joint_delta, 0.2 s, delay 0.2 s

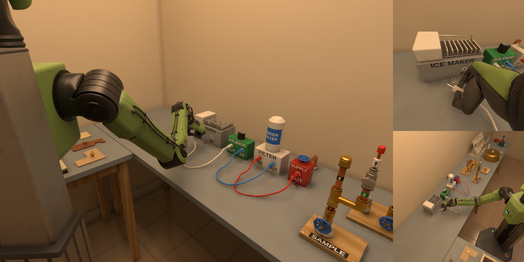R joints 26 28 84 -84 86, 605 -424 60, 40 16 -90, 12 -98 -13, 2, tips 18 34 106, 18 58 108, 7 45 63, -10 43 55. Torso joints 662. Base. Camera -485 -381 567, 92 -4 -40, -5 -100 0

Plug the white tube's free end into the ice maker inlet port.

R536497454428632498t500505497i502494496m500500500r500499501 B500500500
